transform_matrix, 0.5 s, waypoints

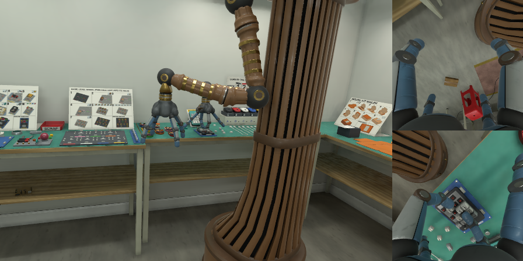R 533 -6 827, -9 3 -100, 95 -31 -9, 33, tips 0 -24 163, 146 0 158, 0 29 167, -145 0 159. L 199 539 915, 0 0 -100, 0 -100 0, 195, tips 0 110 179, 110 0 179, 0 -110 179, -110 0 179. Base. Camera -855 1211 1276, 75 -62 -25, -62 -78 7
right matrix: 0.314 0.945 -0.088 0.533 0.949 -0.313 0.030 -0.006 0.001 -0.093 -0.996 0.827; gripper: 0.033; thumb: 0.000 -0.024 0.163; index: 0.146 0.000 0.158; middle: 0.000 0.029 0.167; ring: -0.145 0.000 0.159
left matrix: 1.000 0.000 -0.002 0.199 0.000 -1.000 0.000 0.539 -0.002 0.000 -1.000 0.915; gripper: 0.195; thumb: 0.000 0.110 0.179; index: 0.110 0.000 0.179; middle: 0.000 -0.110 0.179; ring: -0.110 0.000 0.179
base: 0.000 0.000 0.000

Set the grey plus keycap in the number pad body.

right matrix: -0.253 0.966 -0.051 0.567 0.967 0.253 -0.005 -0.112 0.008 -0.050 -0.999 0.839; gripper: 0.030; middle: 0.000 0.026 0.164; ring: -0.147 0.000 0.157
left matrix: 1.000 0.000 -0.002 0.199 0.000 -1.000 0.000 0.538 -0.002 0.000 -1.000 0.915
